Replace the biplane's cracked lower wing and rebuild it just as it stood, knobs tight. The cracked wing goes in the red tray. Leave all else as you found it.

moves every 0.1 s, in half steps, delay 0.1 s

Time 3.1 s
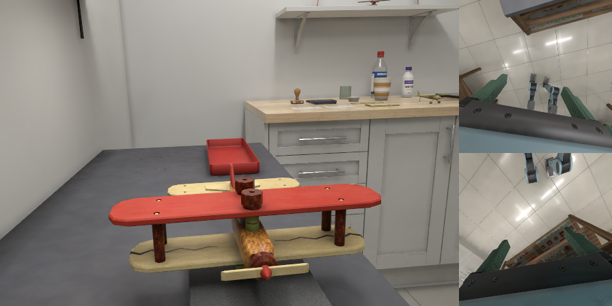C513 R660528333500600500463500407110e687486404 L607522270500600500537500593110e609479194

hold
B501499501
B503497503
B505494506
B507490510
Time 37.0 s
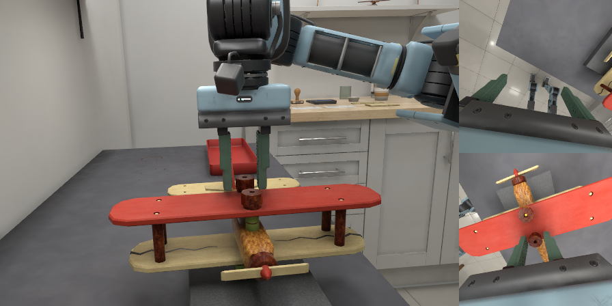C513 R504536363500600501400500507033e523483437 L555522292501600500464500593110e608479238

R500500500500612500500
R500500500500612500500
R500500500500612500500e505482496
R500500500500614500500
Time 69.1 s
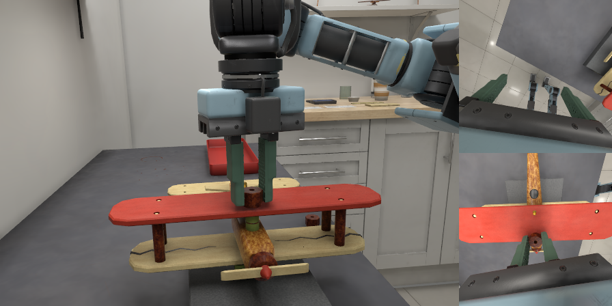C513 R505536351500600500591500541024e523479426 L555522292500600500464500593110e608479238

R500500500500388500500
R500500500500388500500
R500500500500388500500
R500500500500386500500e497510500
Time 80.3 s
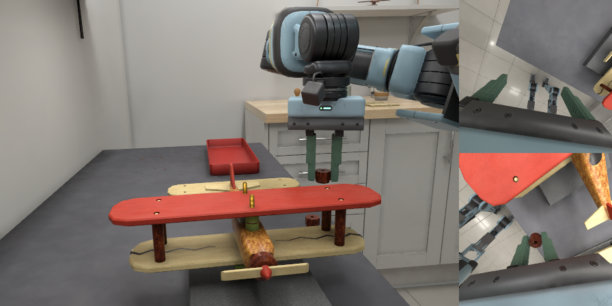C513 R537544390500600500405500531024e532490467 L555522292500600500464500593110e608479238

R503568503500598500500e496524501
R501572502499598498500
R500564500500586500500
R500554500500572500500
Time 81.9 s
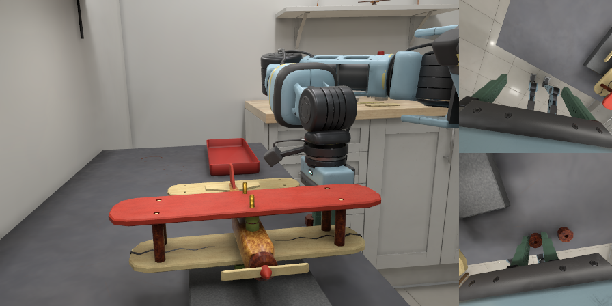C513 R538568392500600500487500599024e531501467 L555522292500600500464500593110e608479238

hold
hold
R500492500
R500478500e501480502
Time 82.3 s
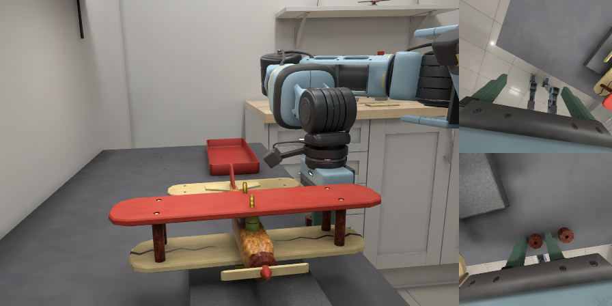C513 R538569392500600500488500599036e531501467 L555522292500600500464500593110e608479238

R500460500
R500444500
R499424498
R497402497
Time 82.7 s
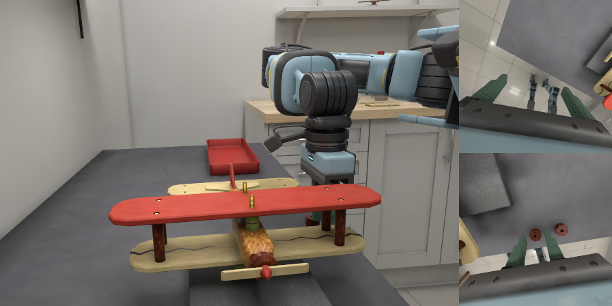C513 R538561392500600500487500599036e532496468 L555522292500600500464500593110e608479238

R488392489500500500540
R473396473500500500540e496446474
R455414452500500500540
R436442433500498500535
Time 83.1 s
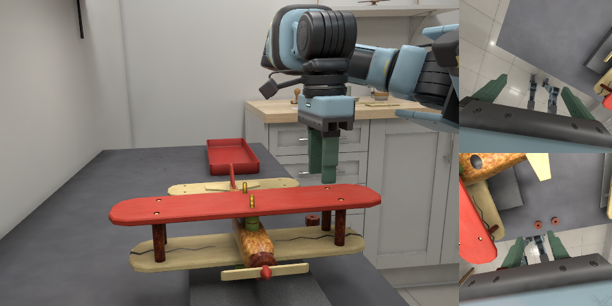C513 R536541390500600500487500599048e532486465 L555522292500600500464500593110e608479238

R423470421
R417488414
R418498415e474492409
R424502423e482490415
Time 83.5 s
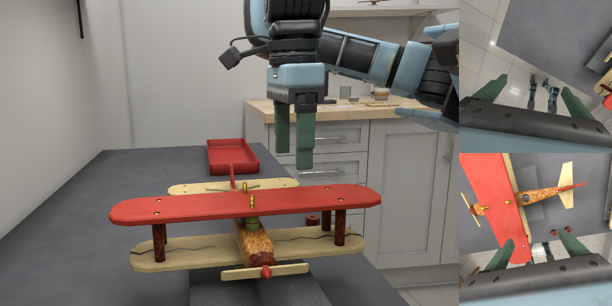C513 R519529372500600500487500599090e526482448 L555522292501600500464500593110e608479238

R439502436e486498430
R456502456
R475502477
R489502491
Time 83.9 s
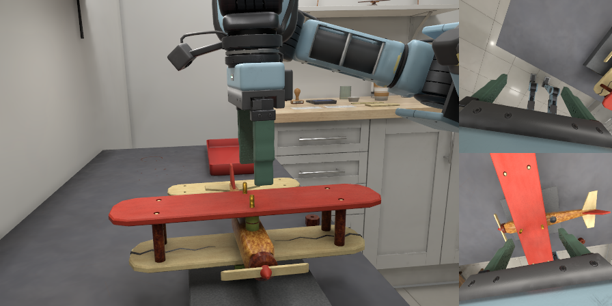C513 R507529359501600500487500599090e523481433 L555522292500600500464500593110e608479238

hold
hold
R500520500
R500540500500502500500
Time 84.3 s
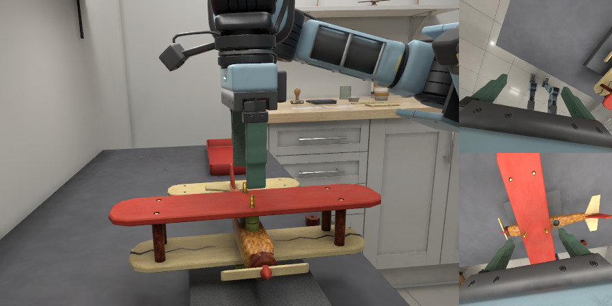C513 R505530357500600500487500599090e523481431 L555522292500600500464500593110e608479238

R500546500
R499540498
R500524500
hold
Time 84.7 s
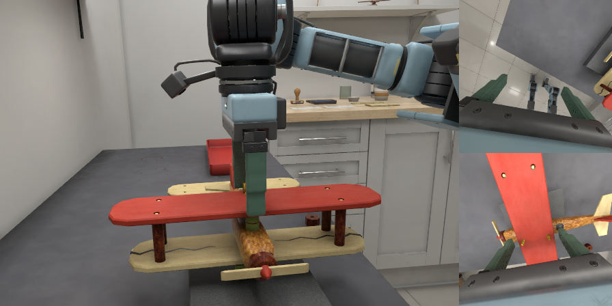C513 R505538357500600500488500599090e521485432 L555522292500600500464500593110e608479238

hold
R500498500502500499479
hold
hold
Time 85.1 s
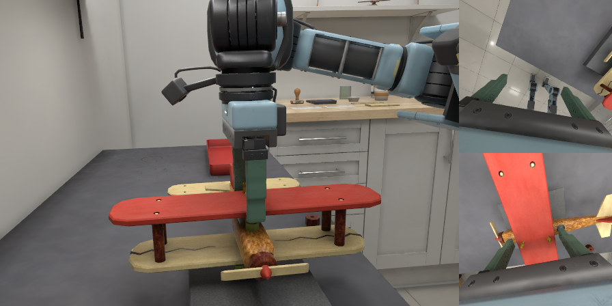C513 R505539357500600500488500599089e521486432 L555522292500600500464500593110e608479238

hold
hold
R500500500498500501494
hold
hold
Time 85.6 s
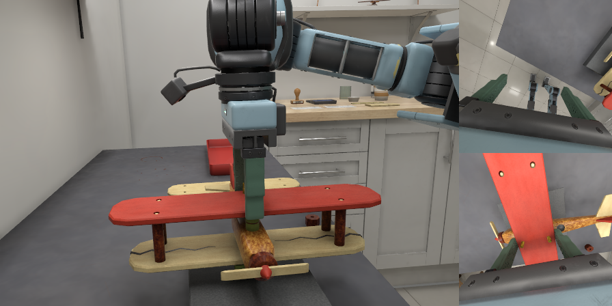C513 R505539357500600500488500599074e521486432 L555522292500600500464500593110e608479238

R500490500
R500478500
R500464500
R498454501
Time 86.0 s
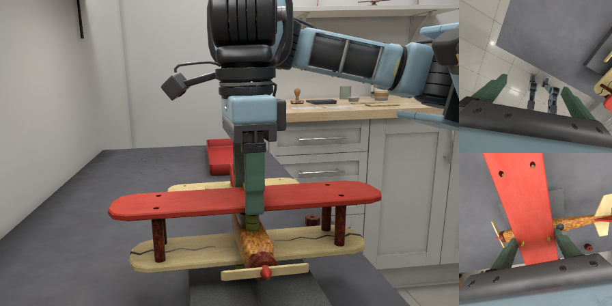C513 R505538357500600500488500599074e522485432 L555522292500600500464500593110e608479238

R499450514
R496456532
R493472568
R488490598e518498585
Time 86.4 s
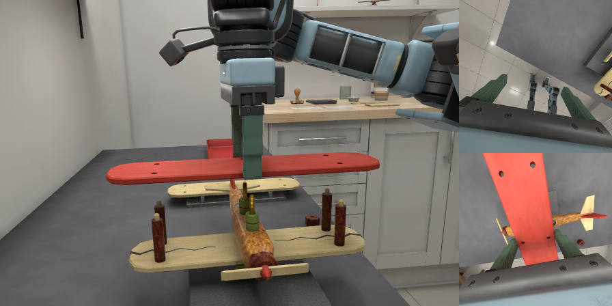C513 R504527360500600500488500599074e523481434 L555522292500600500464500593110e608479238

R485498617
R485498622
R483498624
R485500622
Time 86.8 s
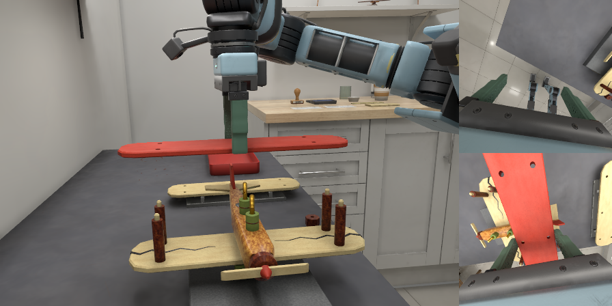C513 R501526385500600499488501599074e528483456 L555522292500600500464500593110e608479238

R485514619
R485536611e545528572
R490570586
R493596556
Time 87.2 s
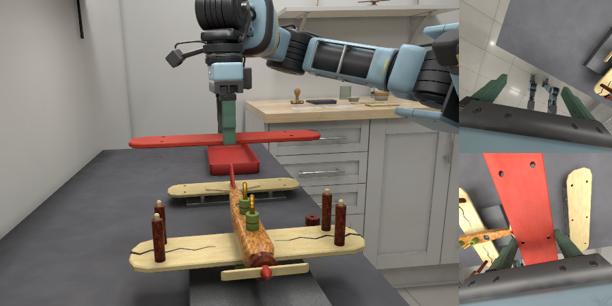C513 R498528408500600499488501599074e538489475 L555522292500600500464500593110e608479238

R495608528
R497606508
R500580500
R502550499
